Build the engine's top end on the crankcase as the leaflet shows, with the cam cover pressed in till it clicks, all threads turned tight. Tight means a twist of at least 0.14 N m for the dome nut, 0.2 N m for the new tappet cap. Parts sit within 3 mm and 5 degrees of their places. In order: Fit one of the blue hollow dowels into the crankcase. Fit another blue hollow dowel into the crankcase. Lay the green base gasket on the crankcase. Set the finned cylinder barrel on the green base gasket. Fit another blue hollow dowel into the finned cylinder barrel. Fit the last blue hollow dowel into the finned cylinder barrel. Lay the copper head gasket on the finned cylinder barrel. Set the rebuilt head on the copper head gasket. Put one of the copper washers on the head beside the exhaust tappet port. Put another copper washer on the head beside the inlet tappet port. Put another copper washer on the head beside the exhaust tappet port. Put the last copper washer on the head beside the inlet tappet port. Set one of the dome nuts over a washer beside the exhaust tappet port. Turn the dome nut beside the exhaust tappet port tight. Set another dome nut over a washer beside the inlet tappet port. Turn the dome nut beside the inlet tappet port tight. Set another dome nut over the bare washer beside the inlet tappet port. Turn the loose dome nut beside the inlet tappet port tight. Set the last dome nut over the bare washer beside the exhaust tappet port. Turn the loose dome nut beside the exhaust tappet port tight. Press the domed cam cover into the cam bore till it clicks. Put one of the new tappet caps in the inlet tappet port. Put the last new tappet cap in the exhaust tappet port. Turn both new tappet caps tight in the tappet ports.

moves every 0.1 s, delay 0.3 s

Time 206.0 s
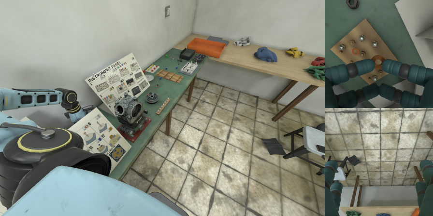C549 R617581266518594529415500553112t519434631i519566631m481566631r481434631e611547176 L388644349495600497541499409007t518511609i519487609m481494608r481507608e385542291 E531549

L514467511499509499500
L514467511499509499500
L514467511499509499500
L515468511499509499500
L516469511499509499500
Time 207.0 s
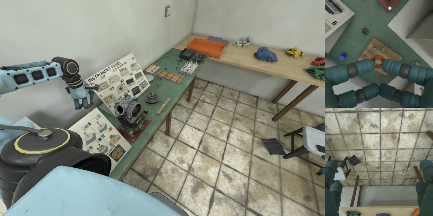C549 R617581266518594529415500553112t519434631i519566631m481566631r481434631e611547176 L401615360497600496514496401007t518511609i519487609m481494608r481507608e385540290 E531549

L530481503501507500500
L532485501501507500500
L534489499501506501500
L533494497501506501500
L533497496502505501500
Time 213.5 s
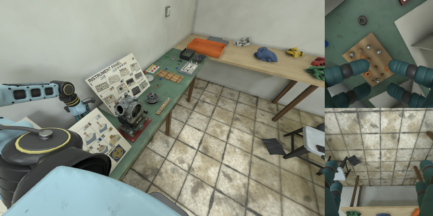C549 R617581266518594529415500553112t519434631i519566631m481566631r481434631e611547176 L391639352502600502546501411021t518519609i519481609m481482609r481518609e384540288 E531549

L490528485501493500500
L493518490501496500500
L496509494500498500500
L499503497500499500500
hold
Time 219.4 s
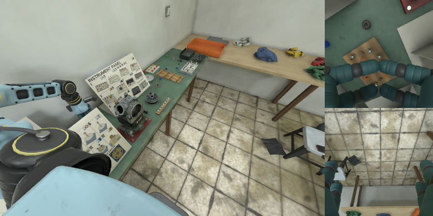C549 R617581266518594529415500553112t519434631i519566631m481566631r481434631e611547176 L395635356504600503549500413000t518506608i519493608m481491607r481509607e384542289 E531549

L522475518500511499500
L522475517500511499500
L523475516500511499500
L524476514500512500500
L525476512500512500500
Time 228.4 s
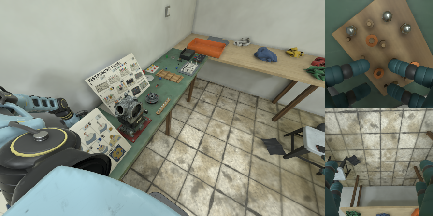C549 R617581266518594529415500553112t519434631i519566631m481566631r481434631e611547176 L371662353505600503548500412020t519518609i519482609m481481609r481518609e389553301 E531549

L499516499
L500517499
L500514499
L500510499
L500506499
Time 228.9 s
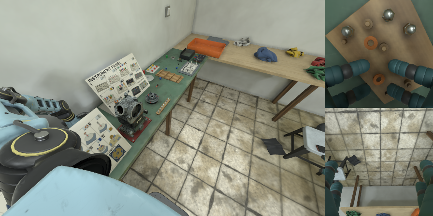C549 R617581266518594529415500553112t519434631i519566631m481566631r481434631e611547176 L371667353506600503548500412020t519518609i519482609m481481609r481518609e390555303 E531549

L500503499
Lm500500501
hold
hold
Lt500495500i500505500m500504501r500496501
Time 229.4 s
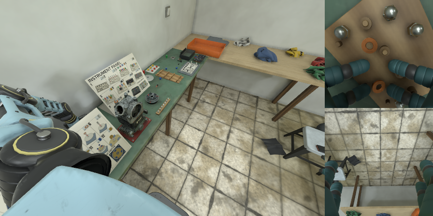C549 R617581266518594529415500553112t519434631i519566631m481566631r481434631e611547176 L371670353505600503548500412020t519518609i519482609m481481608r481518608e392558307 E531549

hold
Lt500495500m500504501
Lt500495500i500505500m500504501r500496501
Lt500495500i500505500m500504501r500496501
Lt500495500m500499501
Lt500495500i500505500m500498501r500501501
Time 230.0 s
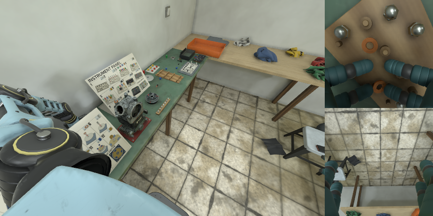C549 R617581266518594529415500553112t519434631i519566631m481566631r481434631e611547176 L371670353505600503548501412011t519513609i519486609m481485608r481514608e393558307 E531549

Lt500495500i500505500
Li500505500r500502501
Lt500500499i500500499m500500501r500500501
L501500499t500500498i500501498m500501500r500498500
L501498499t500499498i500502498m500502500r500497500
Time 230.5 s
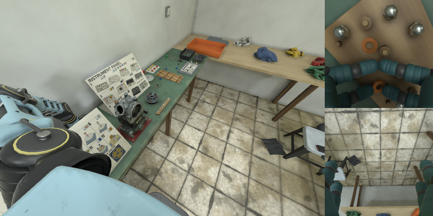C549 R617581266518594529415500553112t519434631i519566631m481566631r481434631e611547176 L371670353505600503548501412000t519506609i519492609m481486608r481512607e393558307 E531549

L501495499t500498498i500503497m500503499r500497499
L501491499t500498499i500503498
L502486500500501500500r500497498
L503483500500502500500
L505480500500503500500
L506477500500504500500t500499500i500501500m500501500r500499499
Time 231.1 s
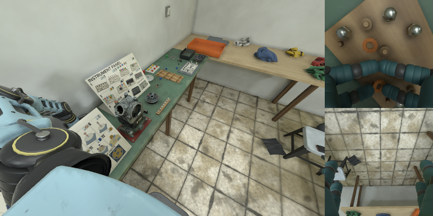C549 R617581266518594529415500553112t519434631i519566631m481566631r481434631e611547175 L372668353505600503548500412000t519506608i519493608m481487608r481512608e391556305 E531549

L507475501500506500500
L509474502500507500500
L511473503500508500500r500498499
L512474504500509500500
L512475504500510500500
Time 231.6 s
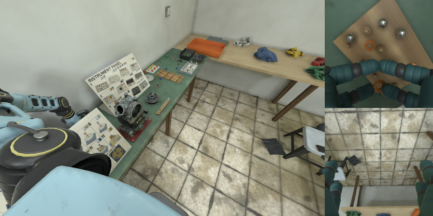C549 R617581266518594529415500553112t519434631i519566631m481566631r481434631e611547176 L375658354505600503541501409000t519506609i519493609m481487608r481512609e387551298 E531549

L513476504500510500500
L513476504500510500500
L514477504499510500500
L515478504499510500500
L516478505500510500500
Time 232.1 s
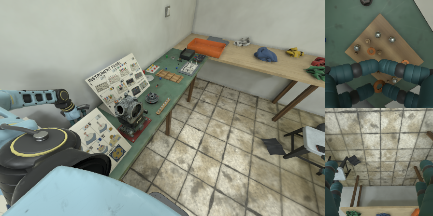C549 R617581266518594529415500553112t519434631i519566631m481566631r481434631e611547176 L380647356505600502527501404000t519506609i519493609m481487608r481512609e385547293 E531549

L517479505500510500500
L518479505500510499500
L518480505499510499500
L518480506500510500500
L518480506500510500500
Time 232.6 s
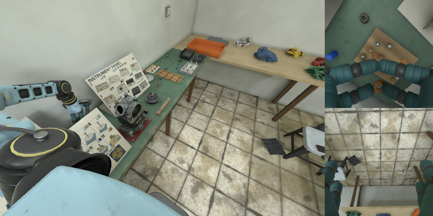C549 R617581266518594529415500553112t519434631i519566631m481566631r481434631e611547176 L386638358505600501514500401000t519506609i519493609m481487608r481512609e385545291 E531549

L518480506500510500500
L518481506500510499500
L519481506500511499500
L519481506499511500500
L519481506499511500500
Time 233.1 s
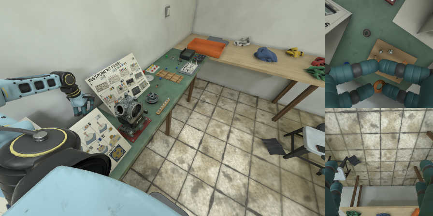C549 R617581266518594529415500553112t519434631i519566631m481566631r481434631e611547176 L395629362505600500496500400000t519506609i519493609m481487608r481512609e385544291 E531549

L520482506500510500500
L520482506500510499500
L519482506500511500500
L519481506500511500500
L520482506500511500500
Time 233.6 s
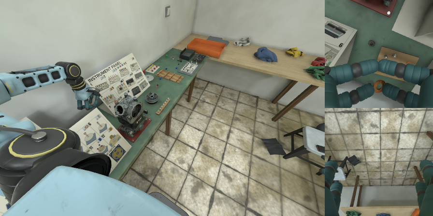C549 R617581266518594529415500553112t519434631i519566631m481566631r481434631e611547176 L403621364505600499481500402000t519506609i519493609m481487608r481512609e385544293 E531549

L521482506500510499500
L521483505500510499500
L521483505500510499500
L521484504500510500500
L522485504500510500500
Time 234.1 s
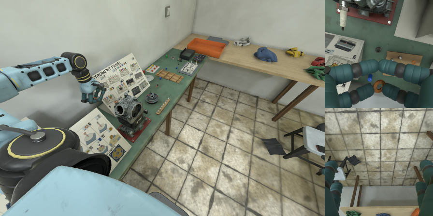C549 R617581266518594529415500553112t519434631i519566631m481566631r481434631e611547175 L412613367505600498465500406000t519506609i519493609m481487608r481512609e387545296 E531549

L523485503500510500500
L524486503500510500500
L524488502500510500500
L525489501500510500500
L525491501500509499500
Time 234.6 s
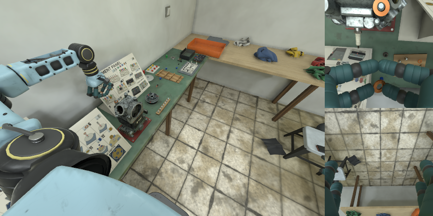C549 R617581266518594529415500553112t519434631i519566631m481566631r481434631e611547175 L422607370505600497451500413000t519506609i519493609m481487608r481512609e389547301 E531549

L526492501500509499500
L526494500501509499500
L526497500501510500500
L526499499501510500500
L526500499500510500500
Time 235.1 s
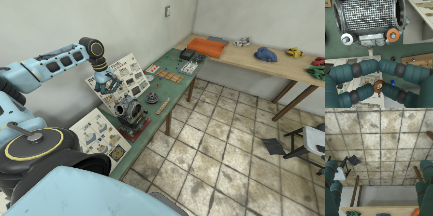C549 R617581266518594529415500553112t519434631i519566631m481566631r481434631e611548175 L433602371505600496439500421000t519506609i519493609m481487608r481512609e392549306 E531549

L524502499500509500500
L521503499500508500500
L518504499500507499500
L514503498500505499500
L511502498500504499500
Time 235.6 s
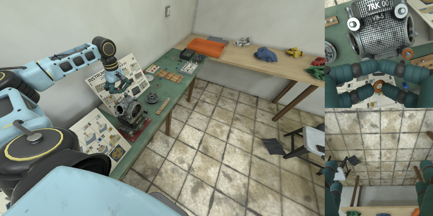C549 R617581266518594529415500553112t519434631i519566631m481566631r481434631e611548175 L445602371504600496428500431000t519506609i519493609m481487608r481512609e396552311 E531549

L507502499500503500500
L505501499
hold
hold
hold
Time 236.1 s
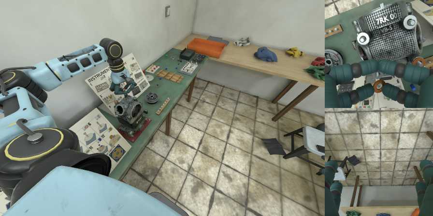C549 R617581266518594529415500553112t519434631i519566631m481566631r481434631e611548175 L450604370504600495423500436000t519506609i519493609m481487608r481512609e398553314 E531549

L500500499
L500502499
L500504498
L500506498
L500507498
L500508498
L500508499
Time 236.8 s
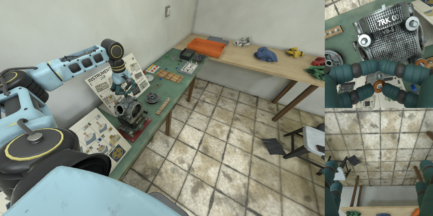C549 R617581266518594529415500553112t519434631i519566631m481566631r481434631e611548175 L451605370504600495423500437000t519506609i519493609m481487608r481512609e399554315 E531549

L500507499
L500504499
L500502499
L500501499
hold
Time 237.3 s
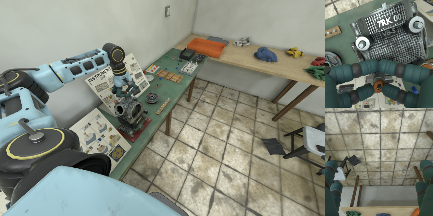C549 R617581266518594529415500553112t519434631i519566631m481566631r481434631e611548175 L451608370504600495423500437000t519506609i519493609m481487608r481512609e399554315 E531549

Li500502499m500501500
hold
Lr500499500
hold
Lt500502500i500499500m500499501r500501500
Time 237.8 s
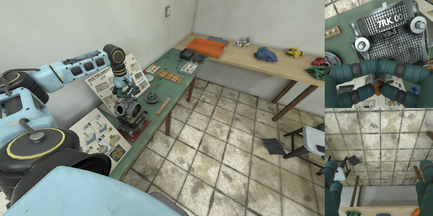C549 R617581266518594529415500553112t519434631i519566631m481566631r481434631e611548175 L451609370504600495423500437000t519506609i519493609m481488608r481511608e399554315 E531549

Lt500508500i500494500m500496501r500505501
Lt500512500i500489500m500494501r500507501
Lm500494501r500507501
hold
hold
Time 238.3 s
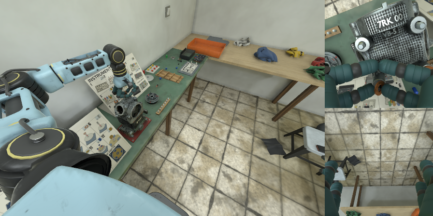C549 R617581266518594529415500553112t519434631i519566631m481566631r481434631e611548175 L451609370504600495423500437003t519510609i519490609m481486608r481513608e399554315 E531549

Lt500501500
hold
L499497499
L499494499
L499485499
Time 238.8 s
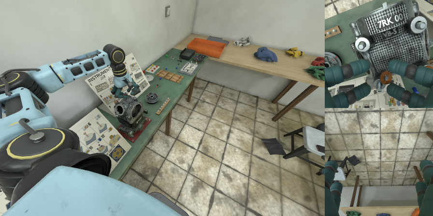C549 R617581266518594529415500553112t519434631i519566631m481566631r481434631e611548175 L451609370504600495423500437020t519518609i519482609m481482609r481519609e399554315 E531549

L500477499
L500475499
L500479498
L500486498
hold
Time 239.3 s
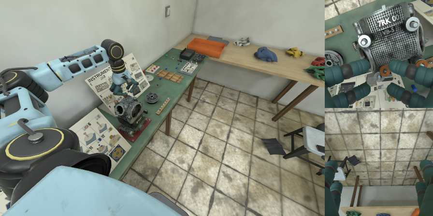C549 R617581266518594529415500553112t519434631i519566631m481566631r481434631e611548175 L451604370504600496423500437020t519518609i519482609m481481609r481519609e399554315 E531549

hold
hold
L499500500502503500500t500502500i500498500m500498500r500501500
L498500500505507500500
L497500500509512500500m500499500
L497501500513518500500r500501500
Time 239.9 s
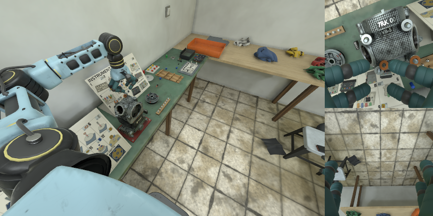C549 R617581266518594529415500553112t519434631i519566631m481566631r481434631e611548175 L451599370504600495423500437020t519518609i519482609m481481609r481519609e399553315 E531549

L496501501517524502500
L495501502520529503500
L495501503522531506500
L495502503522531507500e484493477
L495502502520528508500
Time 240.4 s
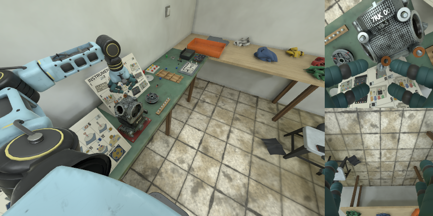C549 R617581266518594529415500553112t519434631i519566631m481566631r481434631e611548175 L450600371504599510411508455024t519520609i519480609m481480609r481520609e395551310 E531549

L496501502517523508500
L497501501513517506500
L498501500509511504500
L499500499505506502500
hold
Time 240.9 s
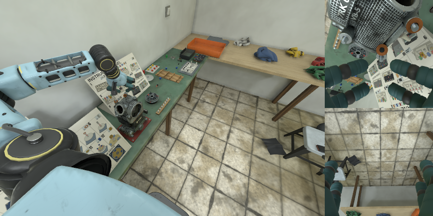C549 R617581266518594529415500553112t519434631i519566631m481566631r481434631e611547176 L448600374504592539400505500024t519520609i519480609m481480609r481520609e389547301 E531549

hold
hold
L499504500500499500500
L499509500499498501500
L499513500
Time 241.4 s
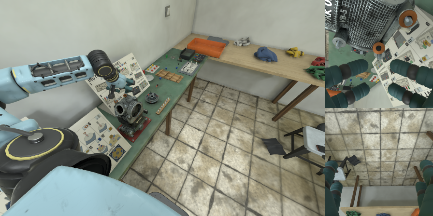C549 R617581266518594529415500553112t519434631i519566631m481566631r481434631e611547176 L448600374505589546401500511024t519520609i519480609m481480609r481520609e387546298 E531549

L500515501499498500500
L500514502
L500511503
L500508502
L500506502
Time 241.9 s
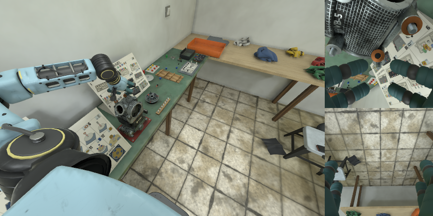C549 R617581266518594529415500553112t519434631i519566631m481566631r481434631e611547176 L448605375504589545400500509024t519520609i519480609m481480609r481520609e388547300 E531549

hold
hold
hold
Lt500495500i500505500m500505500r500495500
hold
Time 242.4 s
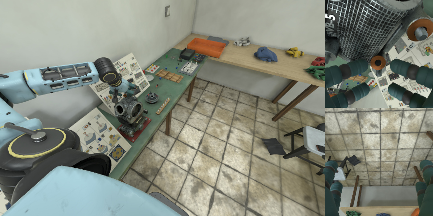C549 R617581266518594529415500553112t519434631i519566631m481566631r481434631e611547175 L448608376504589545400500508024t519520609i519480609m481480609r481520609e389547301 E531549

Lt500495500m500505500r500495500
Lt500495500i500505500m500505500r500495500
Lt500495500i500505500m500505500r500495500
Lt500495500m500505500r500495500
Lt500501500i500500501m500505500r500495500
Lt500501500i500499500m500505500r500495500
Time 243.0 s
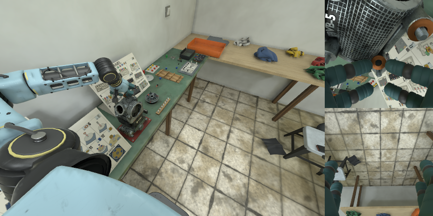C549 R617581266518594529415500553112t519434631i519566631m481566631r481434631e611547176 L448608376504589545400500508012t519514609i519486609m481486609r481514609e389547301 E531549

Lm500505500r500495500
Lm500505500r500495500
Lt500498499i500503498m500501498r500499498
Lt500497499i500505498m500502497r500498497
hold
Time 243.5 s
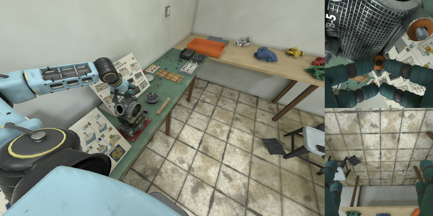C549 R617581266518594529415500553112t519434631i519566631m481566631r481434631e611547176 L448608376504589545400500508010t519513609i519487609m481493609r481507609e389547301 E531549

L499498498t500497499i500504499m500503498r500497498
L499497498
L499493497i500504498
L499489496i500505497
L499486497499500501500
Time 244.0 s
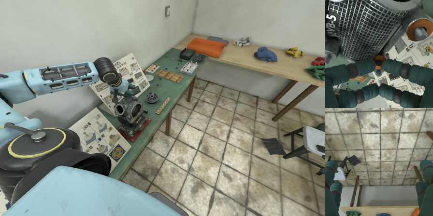C549 R617581266518594529415500553112t519434631i519566631m481566631r481434631e611547176 L448608376504589545400500508007t519512609i519488609m481494608r481507608e389547301 E531549

L499487499496500501500
L500491503491500501500
L500495506486500501500
L501499508483500501500
L501501508482500501500
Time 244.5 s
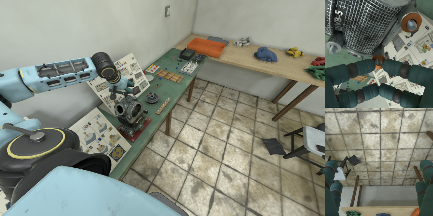C549 R617581266518594529415500553112t519434631i519566631m481566631r481434631e611547176 L447603375503591541400500508007t519512609i519488609m481494608r481506608e389547302 E531549

L500502507482499501500
L500502506483500502500
L500501504487500502500
L501501503491500501500
L501500501495500500500
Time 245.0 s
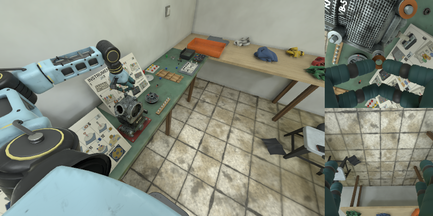C549 R617581266518594529415500553112t519434631i519566631m481566631r481434631e611547175 L448604378502599517400500508007t519512609i519488609m481494608r481506608e395551310 E531549

hold
hold
hold
L499501499
L499503499
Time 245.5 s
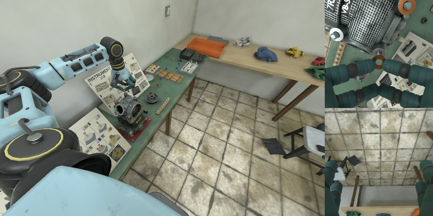C549 R617581266518594529415500553112t519434631i519566631m481566631r481434631e611547175 L448604379501600505400500509007t519512609i519488609m481494608r481506608e400554316 E531549

L499506499
L500508498
L500509498
L500509499
L500507499
L500504499
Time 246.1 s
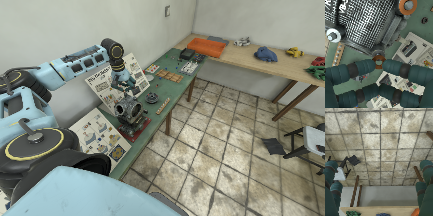C549 R617581266518594529415500553112t519434631i519566631m481566631r481434631e611547175 L448606379501600506400500508007t519512609i519488609m481494608r481506608e400554316 E531549

hold
hold
hold
Lt500499499i500503498m500501499r500499499
Lt500499500i500500501m500500501r500500501
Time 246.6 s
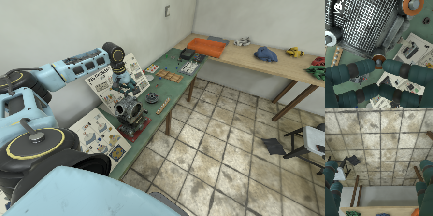C549 R617581266518594529415500553112t519434631i519566631m481566631r481434631e611547175 L448609379501600506400500508007t519512609i519488609m481494608r481506608e400555316 E531549

Lt500502500i500498500m500498500r500502500
Lt500505500i500495500m500496500r500504500
Lt500508500i500492500m500489500r500511500
Lt500505500i500495500
Li500497500
L499500499
L499498499m500498500
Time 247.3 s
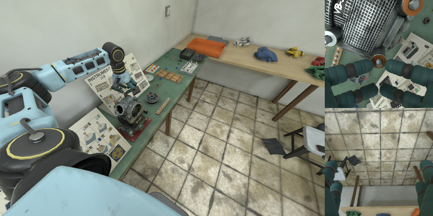C549 R617581266518594529415500553112t519434631i519566631m481566631r481434631e611547175 L448609379501600506400500508015t519516609i519485609m481490608r481510609e400555316 E531549

L499496499r500501500
L500489499
L500480499
L499475499
L499476499
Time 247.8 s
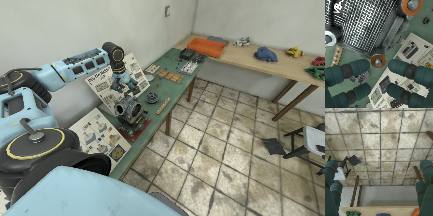C549 R617581266518594529415500553112t519434631i519566631m481566631r481434631e611547175 L448608379501600506400500508020t519518609i519482609m481482609r481518609e400555316 E531549

L500483499
L500491498
hold
hold
hold
